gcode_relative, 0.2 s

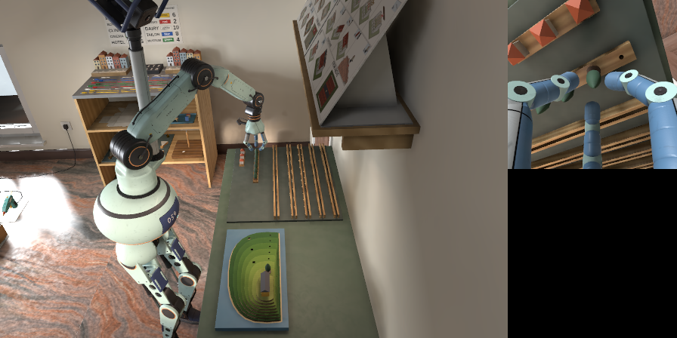R 303 511 908, 0 -1 -100, 70 71 -1, 32, tips 0 -24 147, 20 12 147, -21 12 147. Base. Camera 822 -1022 1909, -27 77 -57, 95 29 -6

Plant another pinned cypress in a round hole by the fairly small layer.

G91 G1 X-0.3 Y1.3 Z-2.1 A0.0 B0.0 C0.0 S32.0
